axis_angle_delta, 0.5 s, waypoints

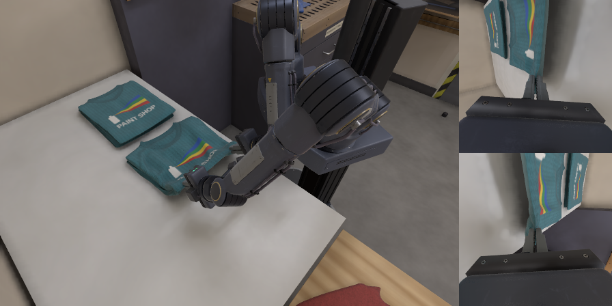R 346 44 93, 33 -69 -64, 27 -58 77, 3. L 528 127 92, 33 -70 -64, -27 58 -77, 4. Base. Camera 579 599 756, -24 -62 -75, -93 36 0

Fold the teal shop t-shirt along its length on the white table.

right position: -0.2 0.7 -1.8; rotation: 0.89 0.46 0.00 1.8; gripper: 0.0
left position: -0.4 0.9 -1.7; rotation: 0.86 0.45 0.24 1.9; gripper: 0.0
